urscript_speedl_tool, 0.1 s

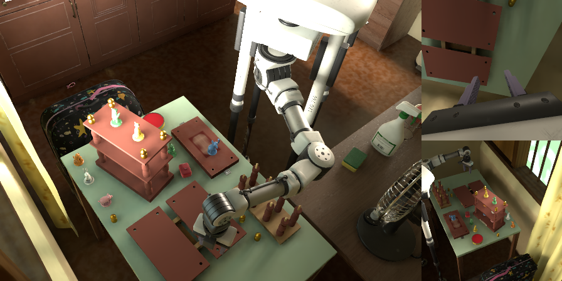R 62 1079 451, -1 100 0, 91 1 -41, 55. Base. Camera 1276, 4 79 61, 100 -5 0

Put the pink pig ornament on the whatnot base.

speedl(in_tool([0.004, -0.026, -0.065, -0.02, 0.00, -0.10]), a=5)
rq_move(128)
set_base([0.000, 0.000, 0.00])
